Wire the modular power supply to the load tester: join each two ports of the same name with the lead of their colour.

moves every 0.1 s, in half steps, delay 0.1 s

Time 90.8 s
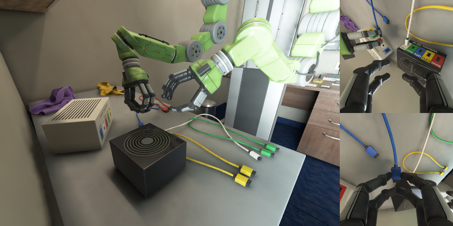C524 R472553378524590463588464468014t519485646i518515645m482505642r482495642e520507445 L499537357421562501551566444027t519522646i518478646m482478646r482522646e611524394

R480454432490532467500t499532481i500457471m500469478r500531478e450458465 L454492543512486515500
R484462443493526471500e457466473 L461502530509490511500e494502505
R487468455495520476500t500531482 L466508518505494508500e488500499
R493476469496514484500 L473510507503496506500
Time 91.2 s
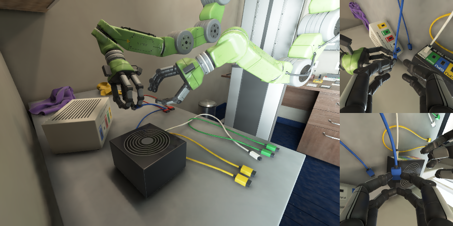C524 R468543363535580452566442453014t518486645i518515645m482505641r482495642e509498438 L489535366416554497549575455027t519522646i518478646m482478646r482522646e610525396

R498484478497510490500t501529484i500460475m500472482r500528481 L482508502
R501492490497506494500t500523489i500467482m500480488r500521488 L494506501
Rt500517493i500475489m500488494r500513494
Rt500514494i500479491m500491496r500509496
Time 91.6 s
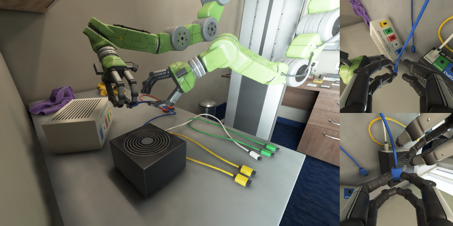C524 R466539357538576447557436449014t519485646i518515645m482505642r482495642e506495435 L484537367414552497548577457027t519522646i518478646m482478646r482522646e607525396

hold
Rr500510495
R502498500
L502498500
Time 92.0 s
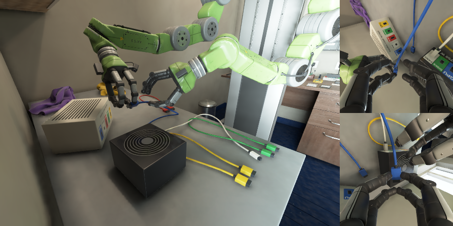C524 R467539357538576447557435449015t519485646i518516645m482506642r482495642e506495435 L484538367414552496548577457027t519522646i518478646m482478646r482522646e608525396

hold
hold
hold
hold
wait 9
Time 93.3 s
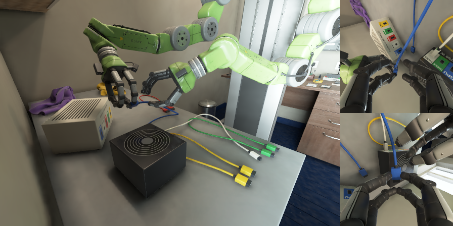C524 R466539357538576447557435449015t519485646i518516645m482506642r482495642e506495435 L484537366414552496548577457027t519522646i518478646m482478646r482522646e607525396

hold
hold
hold
L490504499496502502500
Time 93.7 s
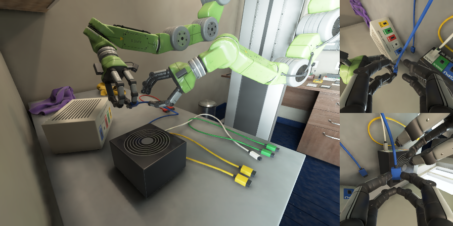C524 R466539357538576447557435449015t519485646i518516645m482506642r482495642e506495435 L484537366414552496548577457027t519522646i518478646m482478646r482522646e607525396

L476512499494504503500
L468518500
L468518500498500500500
L476514501498500500500
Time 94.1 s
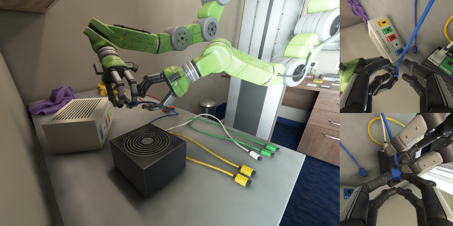C524 R466539357538576447557435449015t519485646i518516645m482506642r482495642e506495435 L478540366414551497546576454027t519522646i518478646m482478646r482522646e604524395

L486508502
L496502500
hold
hold
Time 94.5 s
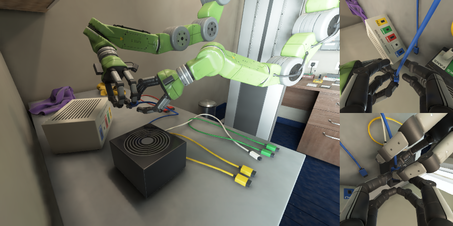C524 R466539357538576447557435449015t519485646i518516645m482506642r482495642e506495435 L475542366414551496546575454027t519522646i518478646m482478646r482522646e601523394

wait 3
L502498502
Li500502500m500502500r500498500
Lt500486500i500509501m500515496r500485496
L502498500m500518493r500482493
Li500510500m500517493r500483493
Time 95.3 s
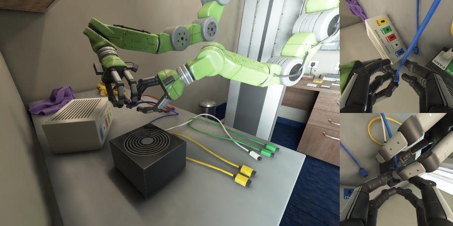C524 R466539357538576447557435449015t519485646i518516645m482506642r482495642e506495435 L475542366414551496546575454022t519518646i518481647m482482646r482518646e601523394

Li500508499m500517491r500483491
hold
hold
hold
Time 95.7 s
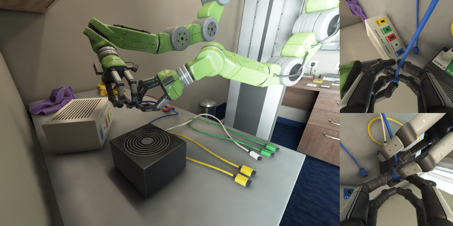C524 R466539357538576447557435449015t519485646i518516645m482506642r482495642e506495435 L475542366414551496546575454000t519508646i518491647m482489643r482512643e601523394

hold
hold
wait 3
L504496502
hold
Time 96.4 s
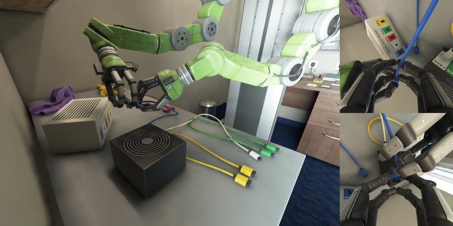C524 R466539357538576447557435449015t519485646i518516645m482506642r482495642e506495435 L475542366414551496546575454000t519508646i518492646m482489643r482512643e601523394

Rt499517492i501476489m500488493r500512493
Rt499520490i501472486m500483490r500517490
Rt500524488i501466482m500478487r500522487
Rt500527485i501462477m500475483r500525483
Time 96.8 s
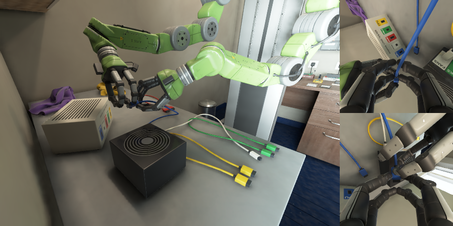C524 R466539357538576447557435449015t518485646i518516645m482505642r482495642e506495435 L475542366414551496546575454000t519508646i518492646m482489643r482512643e601523394

Rt500530483i500459474m500471480r500529480
Rt500531481i500457471m500469478r500531477
hold
Rt500524487i500465480m500476484r500524484
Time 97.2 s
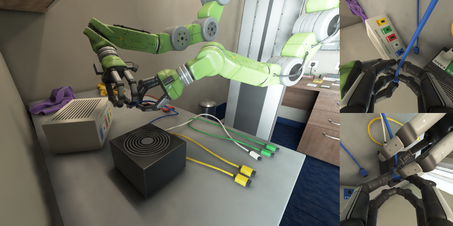C524 R466539357538576447557435449014t519486645i518516645m482505642r482495642e506495435 L475542366414551496546576454000t519508646i518492646m482489643r482512643e601523394

Rt500508497i500487496m500491496r500509496
Rt500499500i500500501m500501500r500500501
Rt500499500i500501500m500501500r500499500
Rt500498500i500501500m500501500r500499500
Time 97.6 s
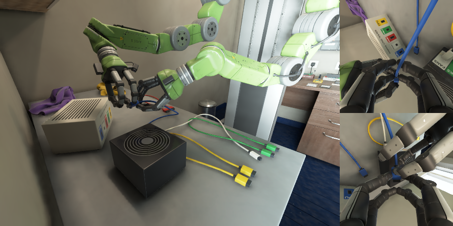C524 R466539357538576447557435449016t519485646i518517646m482506642r482494643e506495435 L475542366414551496546575454000t519508646i518492646m482489643r482512643e601523394

Rt500498500i500501499m500501500r500498499
Rt500494500i500505500m500507501r500492501
Rt500494500i500507499m500512502r500488502
Ri500507500m500512503r500488503
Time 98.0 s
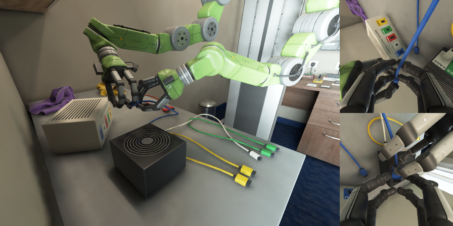C524 R466539357538576447557435449023t519481646i518520646m482509643r482491643e506495435 L475542366414551496546576454000t519508646i518492646m482489643r482512643e601523394

Rt500498501i500502501m500509503r500491503
R502496502i500499501m500506502r500494502
R497488508500498502500
R494476517498498504500
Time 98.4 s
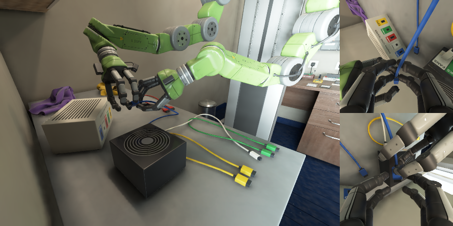C524 R466539357538576447557435449033t519477647i518525647m482522646r482478646e506495435 L475542366414551496546575454000t519508646i518492646m482489643r482512643e601523394

R492464519491494509500r500499500
R498464516484488518500m500501500r500499500
R517486494475482531500
R541512467468476542500 L506500499498500500500
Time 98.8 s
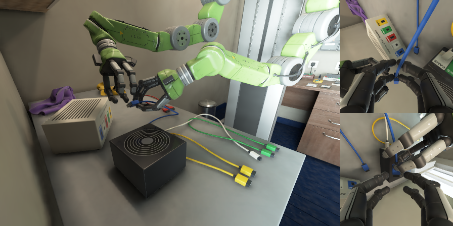C524 R464533361535575444564437456031t519476647i518524647m482523646r482477647e507495438 L475542366414551496546575454000t519508646i518492646m482489643r482512643e601523394

R553526454467474548500 L516506498494500497500
R553530452469476550500 L530514497487498489500
R553532452471478549500 L546522499478496480500
R551530452471478551500 L560532499469496473500
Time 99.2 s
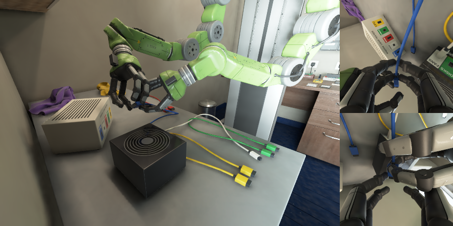C524 R473537352522571433588455482032t519476647i518524647m482524646r482476647e519507442 L478544366416553493549571450000t519508646i518492646m482489643r482512643e603524395

R548528459475480549500 L570540498464498468500
R540528463480484542500 L576544498464498462500
R531530472486490534500 L578548497465498460500
R522534481489494525500 L576546496465498460500
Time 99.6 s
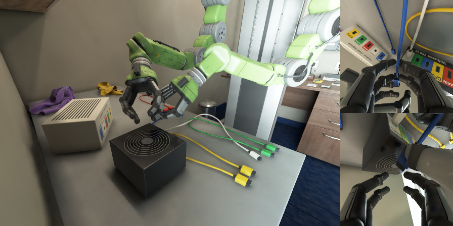C524 R482543343510563423599487502031t519476647i518524647m482524646r482476647e530516445 L492553365430568477564545437000t519508646i518492646m482489643r482512643e610525399

R511530491494496517500 L570546494469500459500
R504524498497498508500 L557546492474500463500
R502518500 L533546486481500472500
R502518502 L508544483488500481500
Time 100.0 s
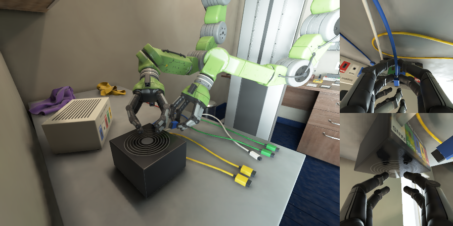C524 R485550340504560420600500506031t519476647i518524647m482524646r482476647e533520447 L507563363450578461571511431000t519508646i518492646m482489643r482512643e613526401

R502520502 L494532485495500489500
R502526502 L493520487
R502528502t500499500 L495512492
L498504496
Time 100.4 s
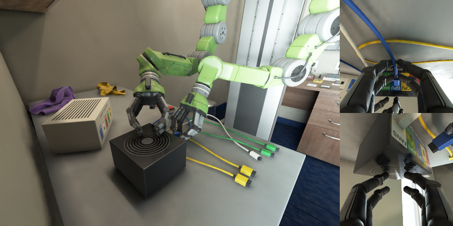C524 R485551340504559419600501505031t519477647i518524646m482524646r482476647e534520447 L508570360458580457572500431000t519508646i518492646m482489643r482512643e610526400

hold
Rt500499500
hold
Ri500499502
Rt500498501 L498502498
L496504498
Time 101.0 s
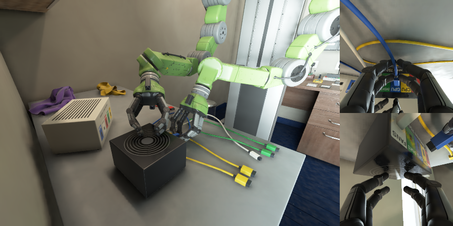C524 R485551340504559419600500505032t518476646i518524646m482524646r482476647e533520447 L507570360458580457572500431000t519508646i518492646m482489643r482512643e609526400

hold
Ri500500502
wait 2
L498500496504502496500
L495500494507502491500
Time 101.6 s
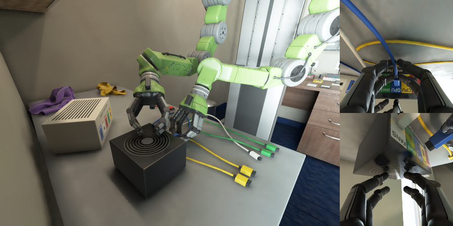C524 R485551340504559419600500505032t518476647i518524646m482524646r482476647e533520447 L507571360458580457572500431000t519508646i518492646m482489643r482512643e609526400

L495498492509504489500
Rt501499500 L495498494511504489500
L497498494511504489500
L497500494509502491500
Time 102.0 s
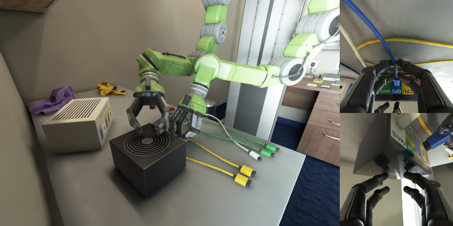C524 R485551340505559419600500505032t518476647i518524646m482524646r482476647e533520447 L507570359462585463570500429000t519508646i518492646m482489643r482512643e605524398

Rt501499501i500501502 L495500494509502491500
L495498494509504489500
L495498494509504489500
L497500494509502489500
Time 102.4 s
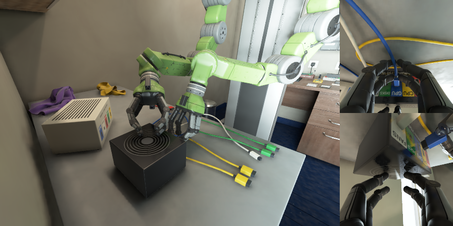C524 R485551340504559419600500506032t518476647i518524646m482524646r482476647e533520447 L506570359468590469568499427000t519508646i518492646m482489643r482512643e600522396

L495500494507502493500
L495500492
Ri500500502 L495500492
Rt501498500 L493500493
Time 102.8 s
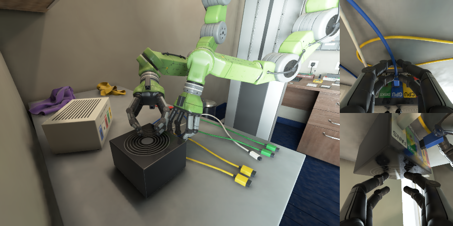C524 R485551340504559419600500506032t518476647i518524647m482524646r482476647e533520447 L506570358472592474567500426000t519508646i518492646m482489643r482512643e597521395

L493502495
L495502494
L493500493
R504528502 L491500489
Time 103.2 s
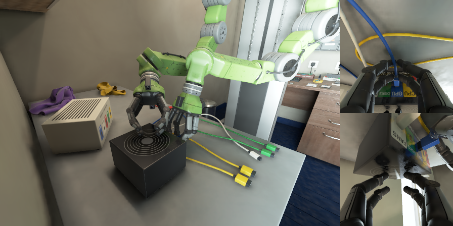C524 R485551340504559419600500506032t519476647i518524647m482524646r482476647e533520447 L505570357472592474567500426000t519508646i518492646m482489643r482512643e596520394

L489498487
R504528504 L487496487
L487496487
R505528506t500501500i500503501 L486496485
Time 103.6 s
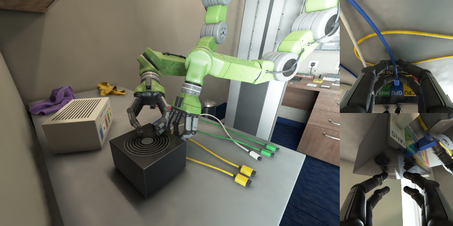C524 R485551340504559419600500506032t519475647i518522647m482524646r482476647e534520447 L504570356472592474567499426000t519508646i518492646m482489643r482511643e595520394

L489500487
Ri500504501 L489500487
hold
Rt500502499i500505501
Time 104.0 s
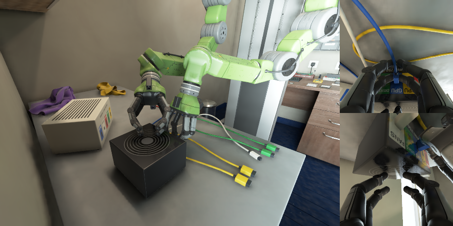C524 R485551340504558419600501505031t519475647i518522647m482524646r482476647e534520448 L503570354472592474567500426000t519508646i518492646m482489643r482511642e593519393

hold
hold
R502528504t500501500i500506502 L496500496
R500528502 L498502496
R500528502 L498502498
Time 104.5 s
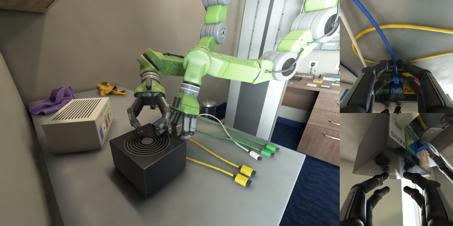C524 R485551340504558419600500505030t518477646i518523646m482524646r482476647e534520447 L502570354472592474567500426000t519508646i518492646m482489643r482511642e593519393

R500528502 L500504500
Rt500499501
hold
R504528502t500498501
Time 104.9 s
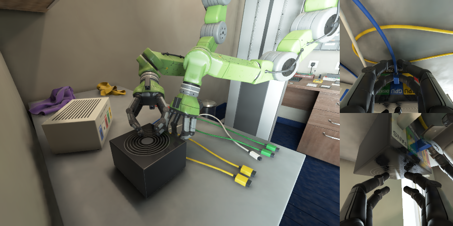C524 R485551340504559419600500505031t518478646i518525646m482524646r482476647e533520447 L503570355472592474567500426000t519508646i518492646m482489643r482511642e593519393

Ri500504503
Ri500503503 Lm500512494r500488494
Rt500497501 Lm500504498r500496498
R504526502 L500500498t500501500i500499500m500499500r500501500
R504518502 L502488502t500502500i500498500m500499500
R504506502t501498500 L507474505t500503500i500497500m500498500r500501500
R504492500502502502500 L515454506502500502500t500503500i500497500m500498500r500502500
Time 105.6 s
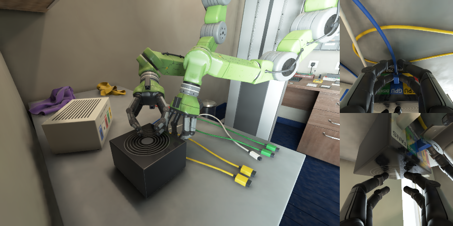C524 R485551340504559420600500505032t518476647i518524647m482524646r482476647e533520447 L503569355472592474567500426002t519509646i518491646m482487643r482513643e594519393

R504474500t500500499 L529438505502502504500t500507500i500492500m500494501r500506501
R506454501500504500500t500501499i500502500 L551438486505504508500t500510500i500488499m500490502r500510502
R508448503500508500500i500498498 L573450464509508511500t500509500i500490500m500491503r500509503
R516464500502520498500t500501500i500497498 L583466447511510513500i500495500m500495502
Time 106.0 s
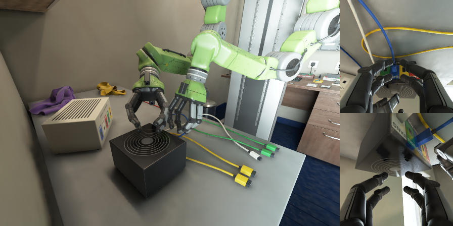C524 R485546340503560420600500504036t519475646i518527649m482524646r482476647e534519447 L508558354468592476566503425017t519516646i518483646m482482644r482519644e599519394

R520480496504532496500 L584478439511508513500m500499501r500501501
R522490496504538496500 L581482435511508513500m500502501r500498501
R520496498502538496500 L581482435511510513500
R518502498500534496500 L582482437511510513500
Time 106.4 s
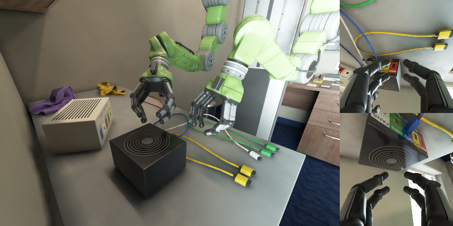C524 R488541339489562422599497483032t519476646i518525647m482524646r482476647e539519449 L525552343458590486560516422027t519521646i518478646m482477646r482523646e611521392

R516506498500530498500 L580484439511508513500
R514506500498526498500 L578482439512508515500
R512506501498522498500 L578484439511508513500
R512506501498518498500 L572484444511508511500
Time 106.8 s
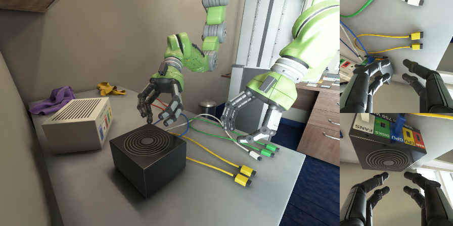C524 R491542339473562426592495462032t519476646i518525647m482524646r482476647e544520451 L542548329448585498552529420027t519521646i518478646m482479647r482522647e617521390

R510504499498516500500 L563486451509506511500
R506504499500512500500 L552488460507506509500
R504502502500510500500 L543490467505504508500
L530492479504502504500
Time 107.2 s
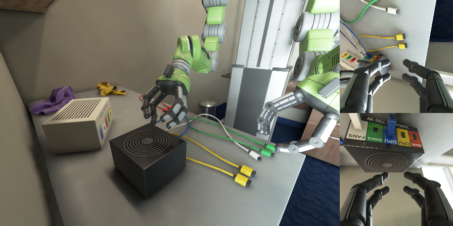C524 R492543339465562430587494451032t519476646i518525647m482524646r482476647e545521452 L555545319441580506545539420027t519521646i518478646m482479647r482522647e619519383

L519494488502502502500
L510496495
hold
L500498502500500500500
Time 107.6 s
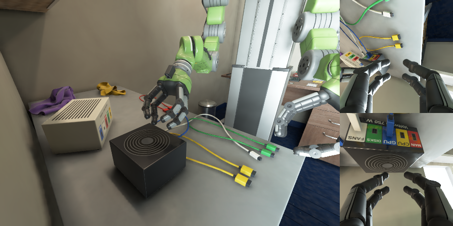C524 R492543339463562431586494449032t519476646i518525647m482524646r482476647e546521452 L560544315439579509542542420027t519521646i518478646m482479647r482522647e620517380

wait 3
L500498504
L503498506
hold
hold
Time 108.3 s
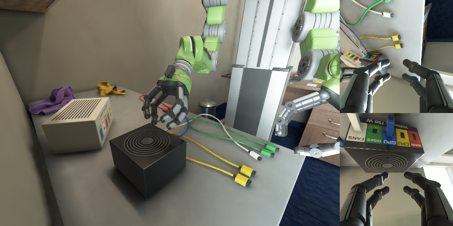C524 R492543339463562431586494449032t519476646i518525647m482524646r482476647e546521452 L560544315439579509542542420027t519521646i518478646m482479647r482522647e620517380

hold
B502496499
B508486495
R498500502498500498500 B516473490
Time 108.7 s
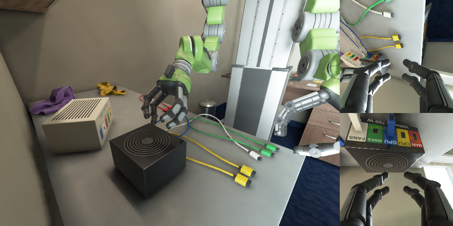C524 R492543339463562431586494449032t519476646i518525647m482524646r482476647e545521452 L560544316439578509542542420027t519521646i518478646m482479647r482522647e619517380

B522461486
L485500506 B526454484
B526453484
B523459486
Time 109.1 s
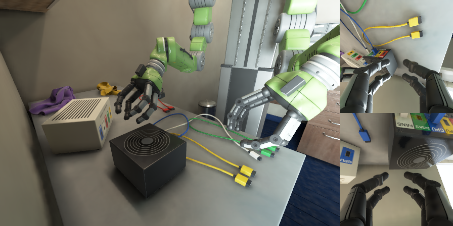C524 R467543348460561432583493445032t519476646i518525647m482524646r482476647e529521458 L534544322440579512539542418027t519521646i518478646m482479647r482522647e600517384

B516471490
B508485495
hold
hold
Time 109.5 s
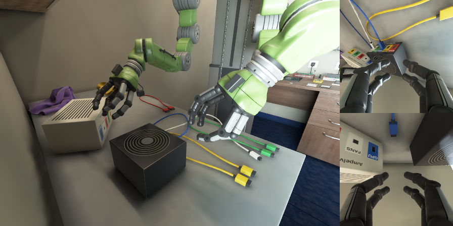C524 R452544355459561432582492443032t519476646i518525647m482524646r482476647e514521464 L518544327440579513537542417027t519521646i518478646m482479647r482522647e584517387

hold
hold
hold
R492500505500500500500
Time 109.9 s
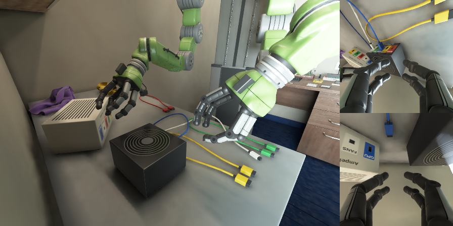C524 R454543354459561433582493443032t519476646i518525647m482524646r482476647e515521464 L520544326440579513537542417027t519521646i518478646m482479647r482522647e584517387

R500498504
hold
hold
hold
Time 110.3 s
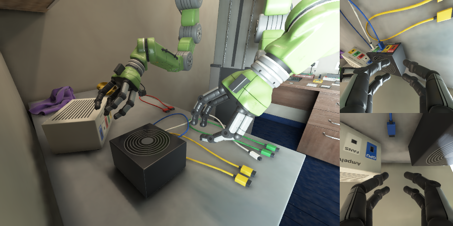C524 R453543355458561433582493443032t519476646i518525647m482524646r482476647e515521464 L519544327440579513537542417027t519521646i518478646m482479647r482522647e584517387

R500508500506500497500i500499500
R498518502513500493500
R498528502523500487500
R498536500528500483500
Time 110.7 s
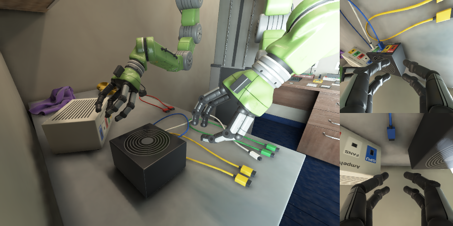C524 R454546354461567437582494443032t519476646i518524647m482524646r482476647e514520462 L520544326440579513537542417027t519521646i518478646m482479647r482522647e584517387

R500542498534500480500
R500546500538500478500
R500544500536500480500
R500540500532500482500
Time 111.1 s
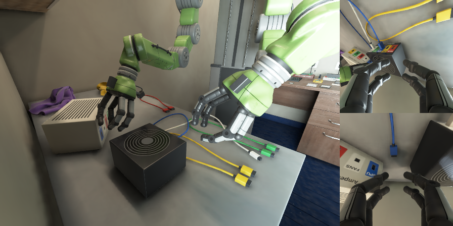C524 R454556354472585456581497442032t519476646i518524647m482524646r482476647e508515451 L520544326440579513537542417027t519521646i518478646m482479647r482522647e584517387

R500532500527500485500
R500524502521500488500
R500516502515500490500
R500512502509500493500
